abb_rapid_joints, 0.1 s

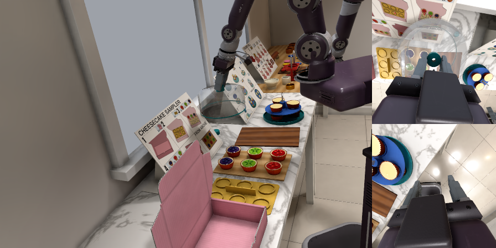R joints -8 2 75 84 -51 0 51, 425 -139 156, 33 5 -94, 13 -99 0, 69. L joints 45 9 15 126 -1 10 1, 318 446 311, 24 25 -94, 71 -70 0, 35. Torso joints 825. Base. Camera -843 833 686, 90 -17 -39, -25 -95 -17
T_ROB_R: MoveAbsJ [-7.8,1.9,74.8,83.7,-51.0,0.0,51.4], vmax, fine, tool0;
T_ROB_R: g_MoveTo 68.7;
T_ROB_L: MoveAbsJ [45.1,8.9,14.8,126.1,-0.6,9.9,0.9], vmax, fine, tool0;
T_ROB_L: g_MoveTo 34.8;
Set_torso [825.4];
Set_base [0.0,0.0,0.0];

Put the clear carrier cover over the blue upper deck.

T_ROB_R: MoveAbsJ [-7.9,1.6,75.0,83.5,-50.9,0.1,51.4], vmax, fine, tool0;
T_ROB_L: MoveAbsJ [45.2,8.8,14.7,126.2,0.1,9.9,0.1], vmax, fine, tool0;
T_ROB_L: g_MoveTo 21.1;
Set_base [3.1,-9.7,-3.7];
